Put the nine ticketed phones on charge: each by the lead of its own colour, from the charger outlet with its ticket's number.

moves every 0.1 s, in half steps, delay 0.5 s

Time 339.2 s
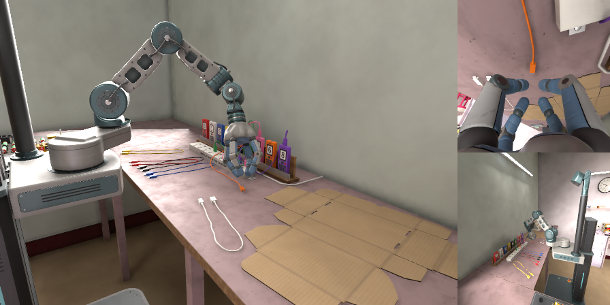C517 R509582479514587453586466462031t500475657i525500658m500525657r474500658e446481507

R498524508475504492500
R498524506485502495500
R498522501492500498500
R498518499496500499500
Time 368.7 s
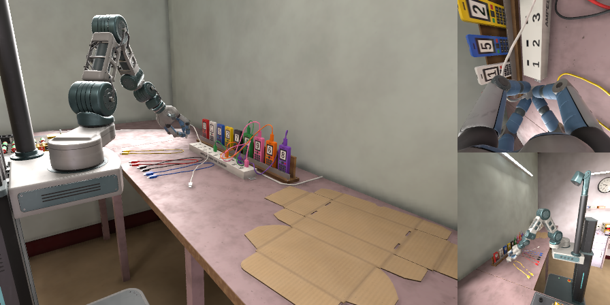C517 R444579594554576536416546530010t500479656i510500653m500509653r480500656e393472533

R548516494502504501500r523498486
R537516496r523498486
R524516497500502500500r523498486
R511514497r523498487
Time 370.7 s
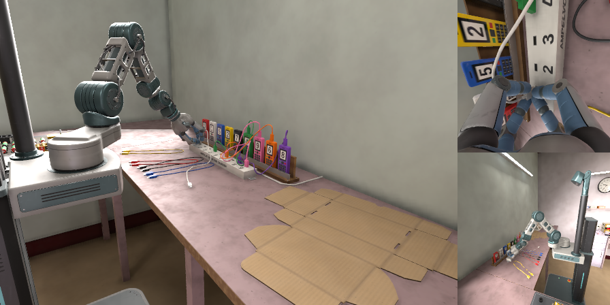C517 R460587592557575535418546535008t500480655i509500652m500507651r481500655e405478539

hold
R497524497
R497526497
R498526499
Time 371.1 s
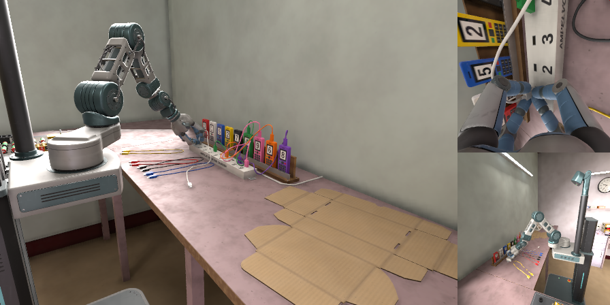C517 R461587592557574535418546535008t500480655i509500652m500507651r481500655e405478539

R500526500
R500522500
R499520498
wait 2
R499524498
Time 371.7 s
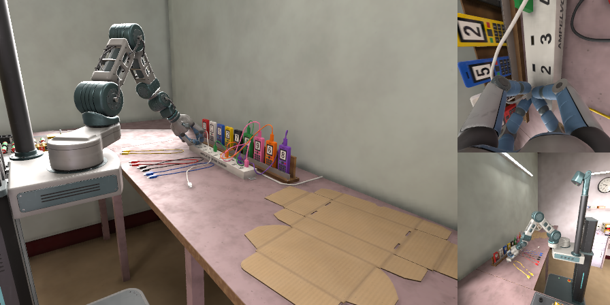C517 R460589592557575535418546535008t500480655i509500652m500507651r482500655e405478539

R499528498
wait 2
R498518499
R499510498
R499502498
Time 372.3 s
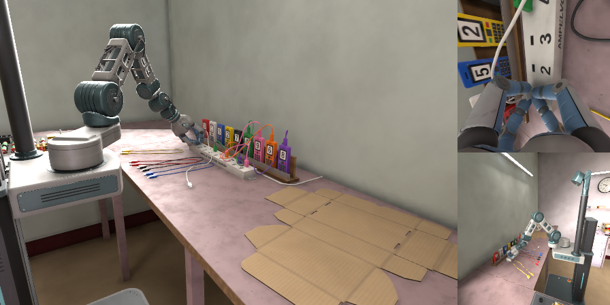C517 R460589592557574535418546535008t500480655i509500652m500507651r482500655e405479540

R499494498
hold
hold
R499500498t500525484i470500475m500471475r537500472
R497504497t500509496i489500493m500489493r514500493
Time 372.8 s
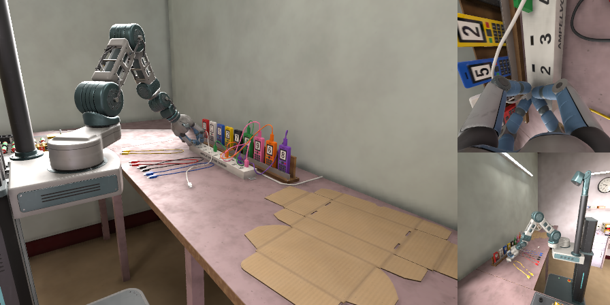C517 R460588592557575535418546535008t500480655i509500652m500507651r481500655e405478539

Rt500499500i501500500m500501500r499500500
R497504497t500498500i502500500m500502500r498500500
R495502496
R488498492
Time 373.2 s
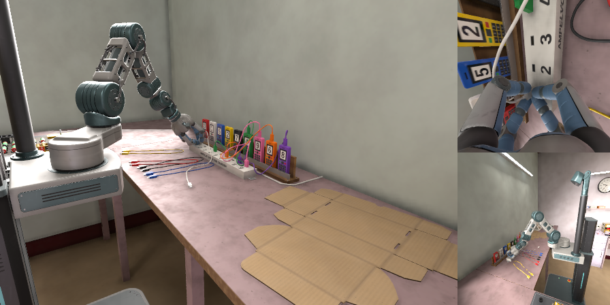C517 R460588592555576534417545534008t500480655i509500652m500507651r481500655e406478538

R476488484
R463478478
R454466472497500503500t500502500i501500500m500501500r502500499e457470464
R447458467494500507500t500500501i508500503m500508503r499500501e453462448
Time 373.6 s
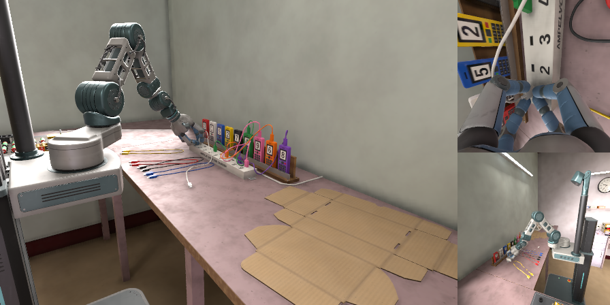C517 R460588592556576534418545534013t500478656i510500652m500510652r478500656e405478539

R443446466490500514500t500498502i510500504m500511504r498500502
R446440465485500521500t500497502i510500504m500511504r497500502
R448434465483500528500i507500502m500508502
R448432465480500532500i504500501m500505501r498500500
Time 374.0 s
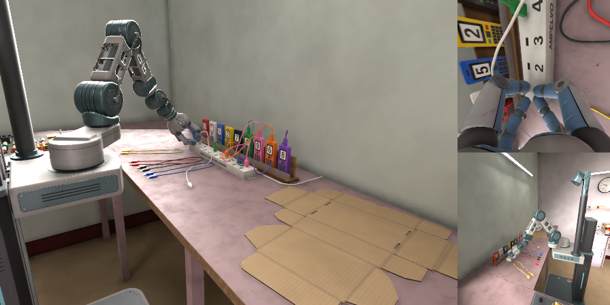C517 R455586589555576534417545534014t500478655i512500653m500511652r478500656e402475536

R452434467481500530500t500499500i503500501m500503501
R457440470483500528500t500499500r499500500
R469454478487500523500
R481470486491500516500
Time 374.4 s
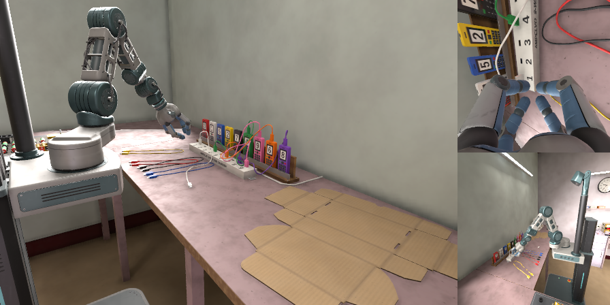C517 R444575581548583529414540531024t500477657i521500656m500520656r477500657e393466522

R491486495
hold
hold
hold
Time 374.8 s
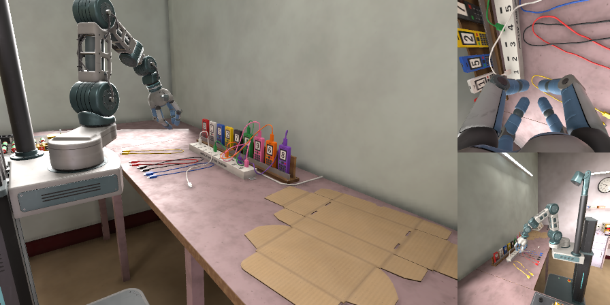C517 R432562574530594518407524527030t500475657i525500657m500525657r475500657e391462507

R502500499500502500500
R507502496500508500500
R517504491502522501500
R530508484504538501500e497502511
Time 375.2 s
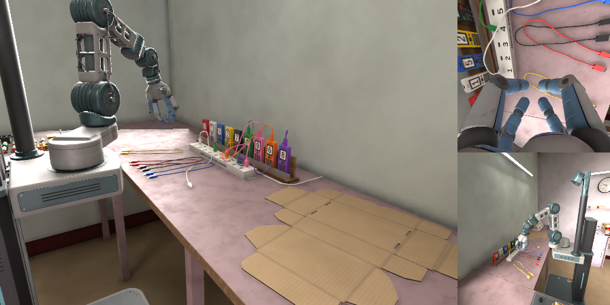C517 R429558572523596514405519526031t500475657i525500657m500525657r475500657e391462504

R541510475506552502500e496504513
R548512464506566500500e500504515
R558514455508580500500e504504516
R563516444511592499500e505504518
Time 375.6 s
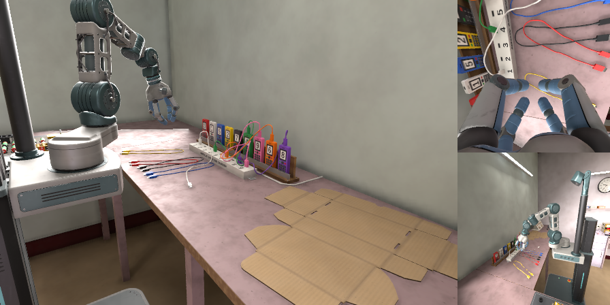C517 R430558572523596513406519528031t500475657i525500657m500525657r475500657e391462504

R567518430512602495500e507506517
R567520416512610493500e512508516
R564520406514614489500e515508513
R558520396513618485500e516510509
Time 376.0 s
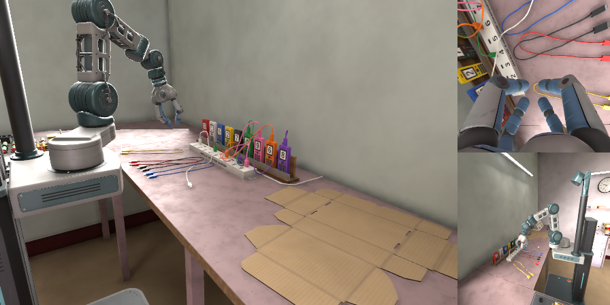C517 R438560566526596508422516561031t500475657i525500657m500525657r475500657e391462507

R551522386513620483500e519512508
R542520381512618481500e520512502
R533518378511614478500e521512498
R524518380509610478500e521514494
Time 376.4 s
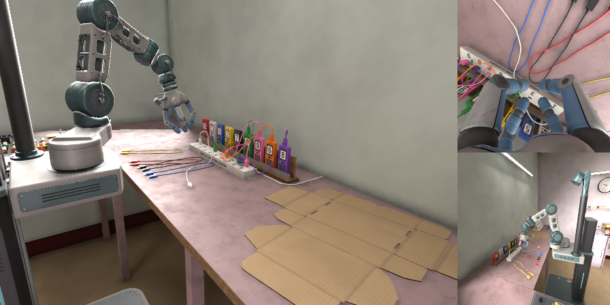C517 R452564552529595495484510598031t500475657i525500657m500525657r475500657e393463510

R514518383507602477500e522514490
R506516391505592476500e517514486
R500512402503582478500e517510486
R496510417500570479500e514510489
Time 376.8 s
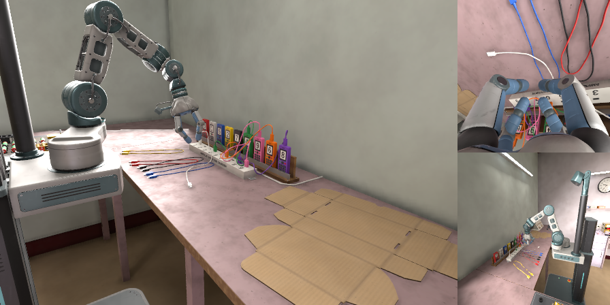C517 R463569528528593478566497575031t500475657i525500657m500525657r475500657e397465511

R495508434499556483500
R492506450500540487500
R494504465500526492500
R497502482499512496500
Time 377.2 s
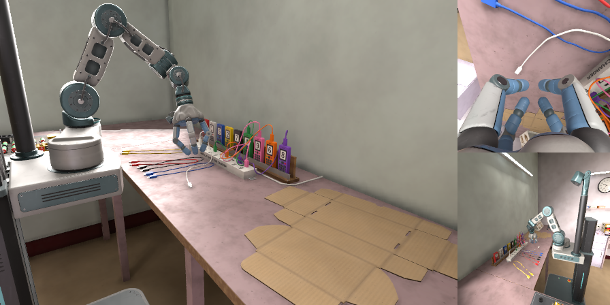C517 R467572503522591464598481509031t500475657i525500657m500525657r475500657e401468509

hold
hold
R501500502500500500500
hold
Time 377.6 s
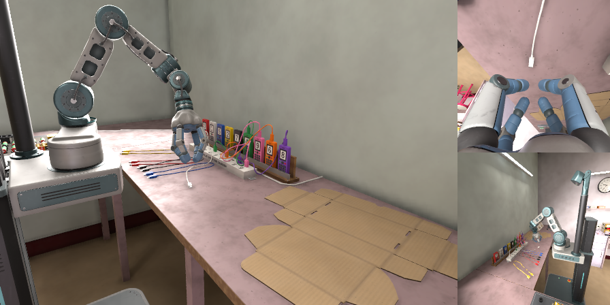C517 R465574487516589457589469468031t500475657i525500657m500525657r475500657e404470507

R500508500
R500522500
R499532502
R499534502
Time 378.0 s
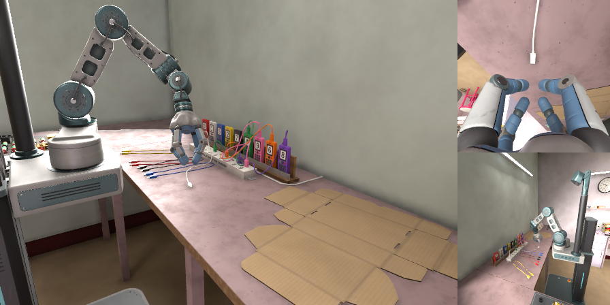C517 R465574485515588456587467463031t500475657i525500657m500525657r475500657e404470506

R499526502
R498514499
hold
hold
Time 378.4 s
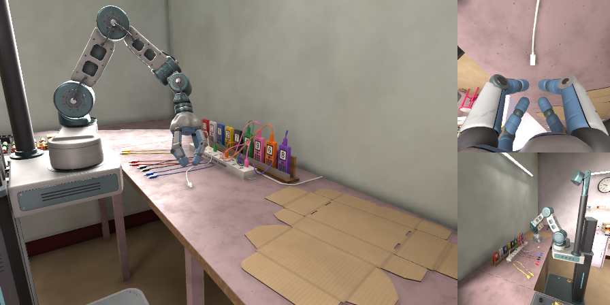C517 R465576485515588456587467463031t500475657i525500657m500525657r475500657e406470507

hold
hold
hold
hold
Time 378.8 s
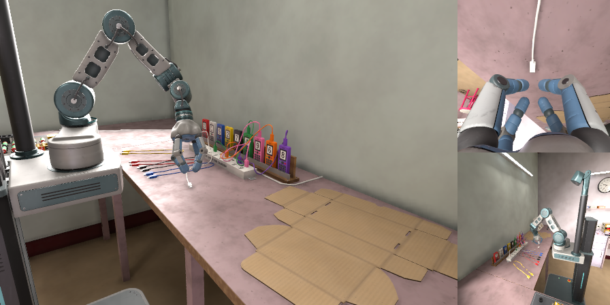C517 R465582486515588455587467463031t500475657i525500657m500525657r475500657e409472508

hold
R499504504494500498500
R496510505487502496500
R495518509477502493500
R497524510469502491500
R497528511464502489500
R494530513464502489500
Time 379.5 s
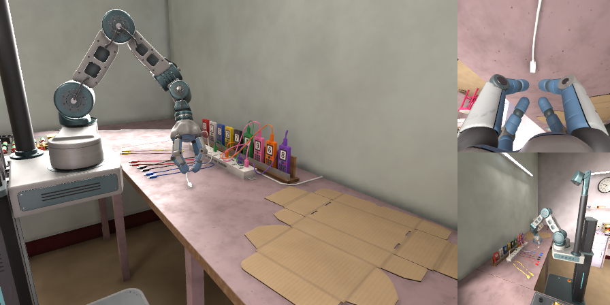C517 R465582485515588455587466463031t500475657i525500657m500525657r475500657e408472508

R495530509474500490500
R496526505483500493500e504552535
R498522501490500497500e502538520
R499520502e509520513
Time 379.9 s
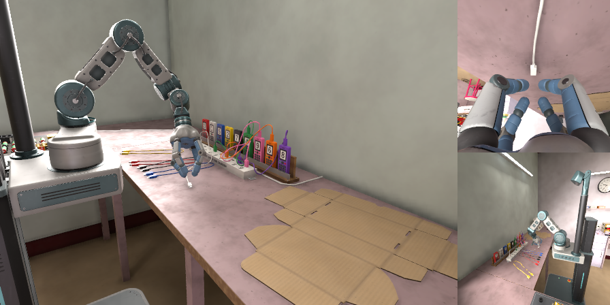C517 R464586487519578440584456469031t500475657i525500657m500525657r475500657e412478516

R502516501e508506507
R501512498e502506501
Rt500498501e499506498
R500508500i504500501
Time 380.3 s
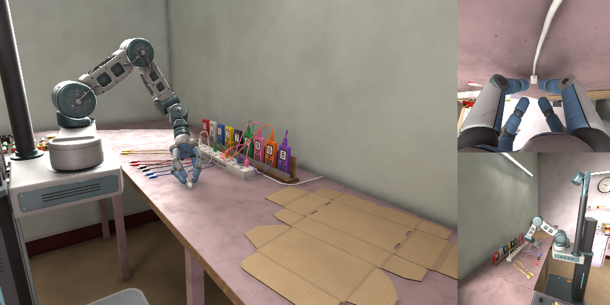C517 R463591488523565427581446477031t500475657i525500657m500525657r475500657e415491528

Rt500496502
Rt500495502i505500502
Rt500494502i506500502
Rt500501502i499500502m500494500r505500500
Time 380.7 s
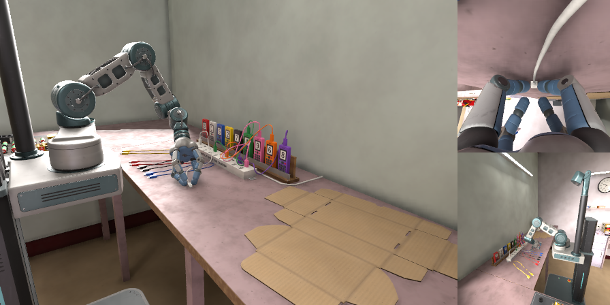C517 R463593488523564426581445478028t500478656i522500656m500525657r475500657e416494530

Rt500498501i502500501m500499500r501500500
Rt500501500i498500499m500496498r504500498
Rt500501499i498500499m500496498r504500498
Rt500501500
hold
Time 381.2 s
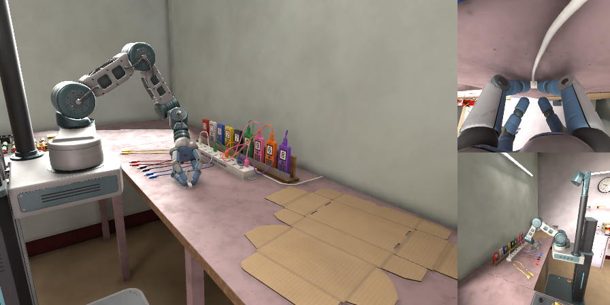C517 R463593488523564426581446478028t500478656i522500656m500525657r475500657e416494530

hold
hold
Re513492506
Re519490508
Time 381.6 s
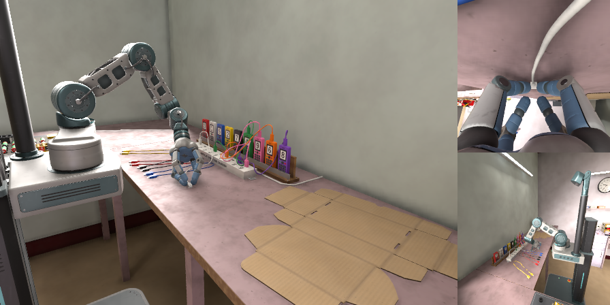C517 R463594488523564426581446478022t500480656i520500655m500521656r478500656e416495530

Re524486511
Re526486512
R501502498
R501498498
R501488498e501488496
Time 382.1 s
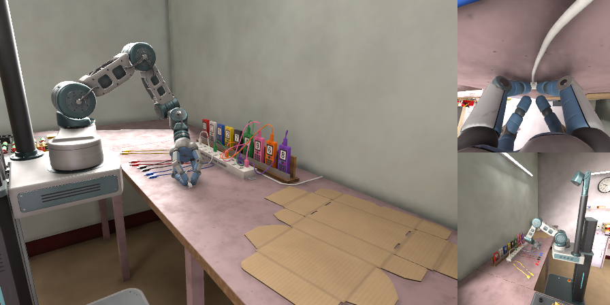C517 R463594488523564427581446478019t500481656i520500656m500519655r481500655e417494530

R501478498e499478496
R498476501502504501500e496478493
R492476506502510501500e492484493
R484482510502520501500
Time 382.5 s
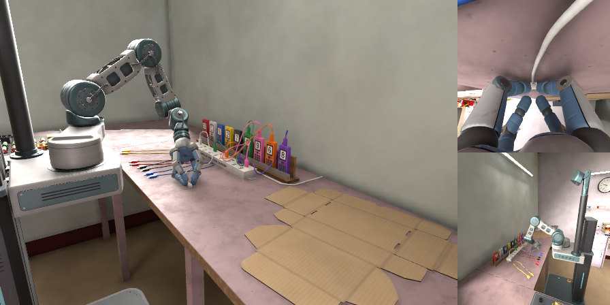C517 R463594488523564427581446478019t500481656i519500656m500519655r481500655e421491532

R479490515502528501500
R474496517504534501500
R470498518504536501500
R470498518504538499500
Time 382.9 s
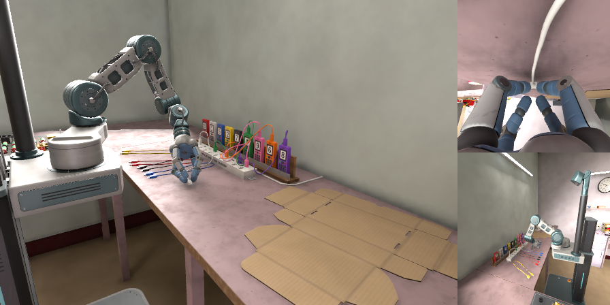C517 R463590488522565427581446477019t500480656i520500656m500519655r481500655e421488531

R470498518504538499500
R470498518504538501500
R470498518504538501500
R470498518504538499500
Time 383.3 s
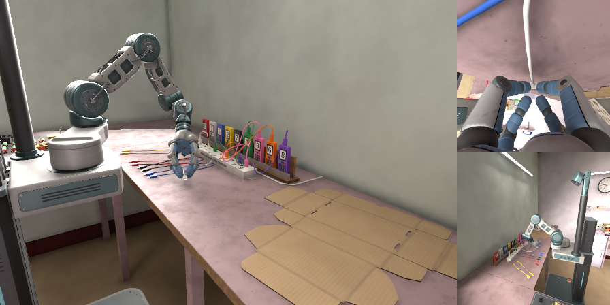C517 R458588491508566425575447461019t500480656i520500656m500519655r481500655e421487531

R470498518505538497500
R467498519504538499500
R467498519504538499500
R468498517505538497500
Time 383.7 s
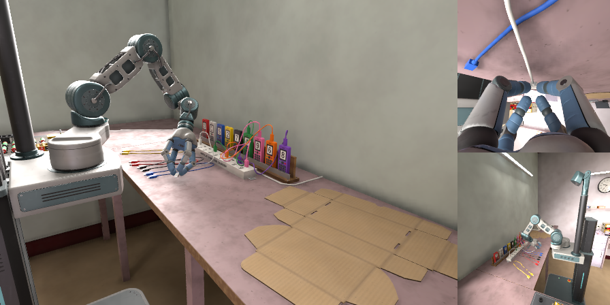C517 R451587495488568428562448441019t500480656i520500656m500519655r481500655e423488531

R470496518505538497500
R468496517505538497500
R470498518505538497500
R468498517505538497500
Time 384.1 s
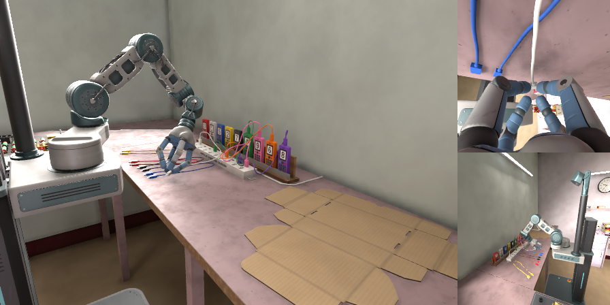C517 R444587500470571436542450424019t500480656i520500656m500519655r481500655e424487528

R467498519503538497500
R469498520503536497500
R471496519503534497500
R475496513502530499500e482498463
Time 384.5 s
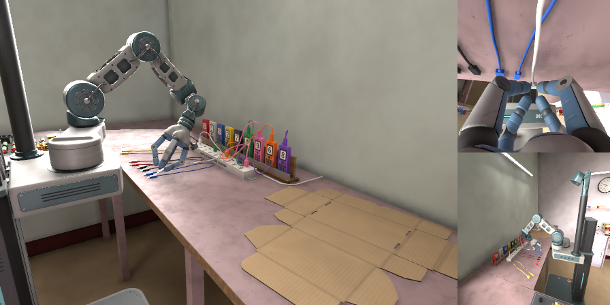C517 R436586504455573449518451415019t500480656i520500656m500519655r481500655e422486523

R483498507502522499500
R491500503502512499500
hold
hold
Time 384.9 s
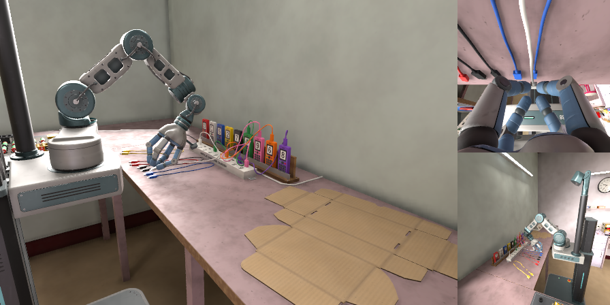C517 R429586509445575464493453412019t500480656i520500656m500519655r481500655e418485516

R500500500499500502500
R503506497498500506500
R507512492497498511500
R513520485493498517500
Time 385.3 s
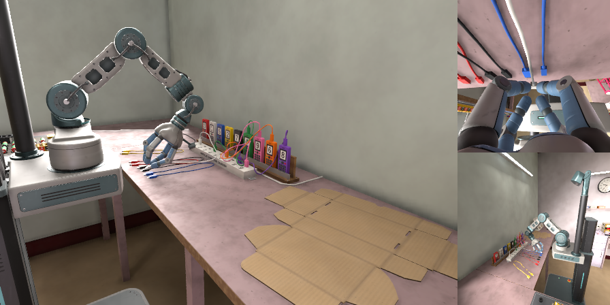C517 R425585511441577474479454414019t500480656i520500656m500519655r481500655e415484511

R514526481490498520500i499499500
R513526485493498517500i499499500
R507522490495498509500i499499500
R502520494i498499500
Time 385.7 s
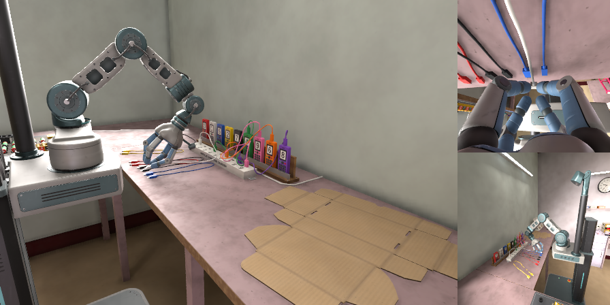C517 R425586511440575474479454414019t500480656i520500656m500519655r481500655e417485511

R500518500
R500516500500500500500i499499500
R500512500
R499510502i503499501
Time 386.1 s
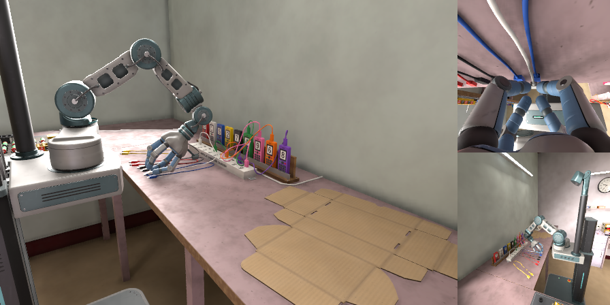C517 R428590508431566470487447416019t500480656i520500656m500519655r481500655e427493515

Ri503499502
Rt500501500i503499502
Ri503499502
Ri502499501
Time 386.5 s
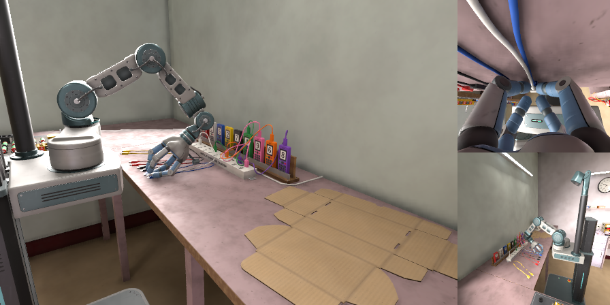C517 R428594507430564469487446417020t500480656i517500655m500519655r481500655e430496516

Ri501500500
Rt500499500m500501500r499500500
Rt500498500i502500500m500502500r498500500
hold
Rr499500500
Rt500497501i502500501m500501500
Ri503500502
hold
Rt500496501
Rt500496502i504500502
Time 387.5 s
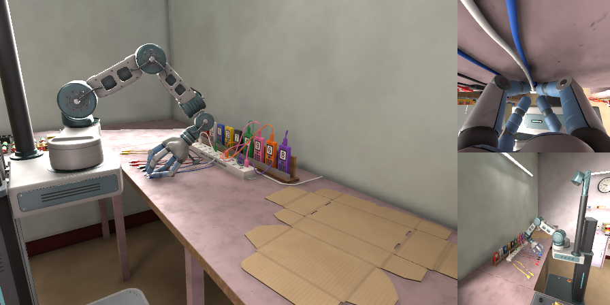C517 R428594507430564469487446417021t500480655i518500654m500521655r479500655e430496516

Rt500494503i509500504m500499502r501500502
Rt500496502i505500503m500501501r499500501
Rt500501500i497500500m500494498r505500498
Rt500504497i488500494m500488493r512500493
Rt500506497i486500493m500486492r514500492
Rt500506498i486500494r511500495
Ri488500495m500494498
Rm500496499r504500499
Ri487501494
